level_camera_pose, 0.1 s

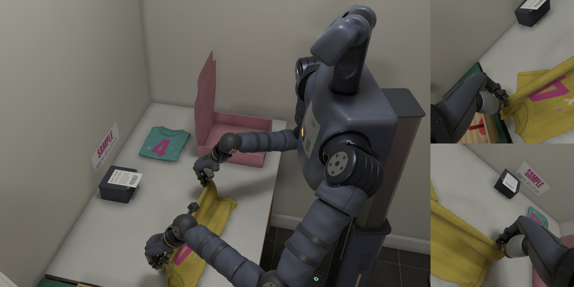R -34 1167 1196, 9 100 -3, -93 10 34, 0, tips 13 40 124, 21 50 125, 1 51 126, -13 47 121, -28 49 109. L -159 1166 858, 8 100 -3, 93 -9 -34, 0, tips 15 -39 125, 22 -53 126, 6 -52 126, -13 -47 121, -27 -49 110. Base. Camera 1264, 0 63 77, 100 0 0
R491792549509600497407510534000t500500500i500500500m500500500r500500500l500500500 L460791464508600497593491466000t500500500i500500500m500500500r500500500l500500500 B500500500

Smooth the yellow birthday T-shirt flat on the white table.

R492791549t508541476i497476487m504488493l500501500 L461791464t505458476i496525487m499513493
